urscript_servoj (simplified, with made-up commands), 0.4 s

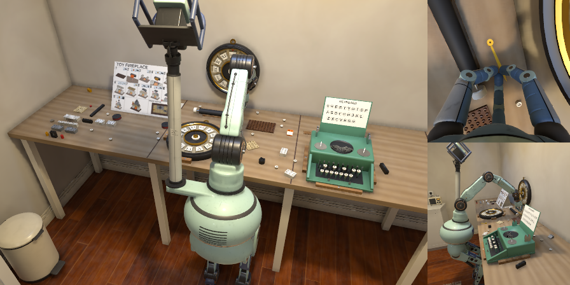R joints -3 35 85 31 33 24, 621 104 834, 31 30 -90, 71 -71 1, 4, tips 0 -10 147, 9 5 147, -9 5 147. Torso joints 182. Base. Camera -1063 -245 1858, 77 23 -60, 27 -96 -2
servoj([-0.0509, 0.6189, 1.4827, 0.5330, 0.5742, 0.4209])
rq_move(248)
set_thumb([0.000, -0.010, 0.147])
set_index([0.009, 0.005, 0.147])
set_middle([-0.009, 0.005, 0.147])
set_torso([0.182])
set_base([0.000, 0.000, 0.0000])

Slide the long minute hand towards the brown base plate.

servoj([-0.0569, 0.6672, 1.4430, 0.5357, 0.5642, 0.4214])
rq_move(249)
set_index([0.008, 0.005, 0.147])
